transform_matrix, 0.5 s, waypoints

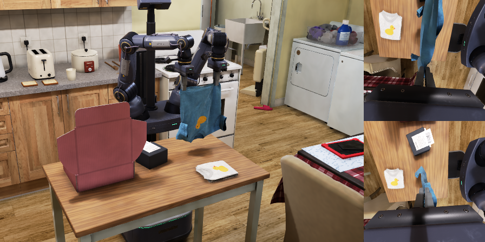R 469 -58 360, 0 0 -100, -100 0 0, 2. L 471 133 362, 0 0 -100, -100 0 0, 3. Base. Camera 2046 -980 943, -80 47 -38, 49 87 3
right matrix: -0.002 -1.000 0.003 0.469 -1.000 0.002 -0.003 -0.058 0.003 -0.003 -1.000 0.360; gripper: 0.002
left matrix: 0.000 -1.000 -0.002 0.471 -1.000 0.000 -0.004 0.133 0.004 0.002 -1.000 0.362; gripper: 0.003
base: 0.000 0.000 0.000

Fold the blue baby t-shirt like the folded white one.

right matrix: -0.003 -1.000 0.003 0.469 -1.000 0.003 -0.003 -0.058 0.003 -0.003 -1.000 0.360; gripper: 0.001
left matrix: -0.002 -1.000 -0.002 0.470 -1.000 0.002 -0.004 0.132 0.004 0.002 -1.000 0.362; gripper: 0.002
